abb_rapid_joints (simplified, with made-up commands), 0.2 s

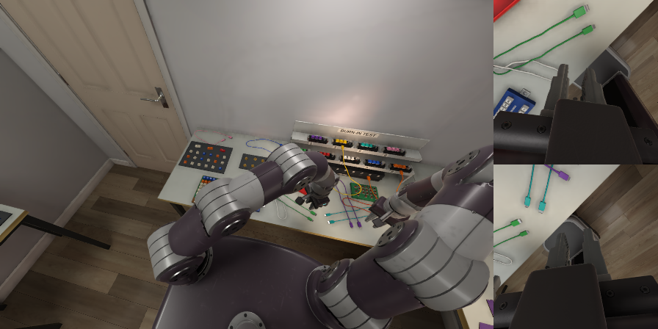R joints 37 24 31 103 0 22 -2, 347 -405 213, 2 -1 -100, -57 -82 0, 21. L joints -48 53 17 72 1 35 -13, 391 -185 165, 3 -6 -100, -87 -49 0, 20. Torso joints 838. Base. Camera 14 13 905, 57 13 -81, 22 -97 0
T_ROB_R: MoveAbsJ [36.9,23.6,30.5,102.5,0.0,22.0,-1.9], v10, fine, tool0;
T_ROB_R: g_MoveTo 21.1;
T_ROB_L: MoveAbsJ [-48.2,52.6,17.4,71.6,1.2,34.5,-13.2], v10, fine, tool0;
T_ROB_L: g_MoveTo 20.4;
Set_torso [838.3];
Set_base [0.0,0.0,0.0];

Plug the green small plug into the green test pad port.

T_ROB_R: MoveAbsJ [36.8,23.6,30.5,102.5,-0.2,22.0,-1.7], v10, fine, tool0;
T_ROB_L: MoveAbsJ [-48.4,58.5,16.6,66.4,3.7,34.8,-33.5], v150, fine, tool0;
Set_base [0.1,-0.2,0.0];
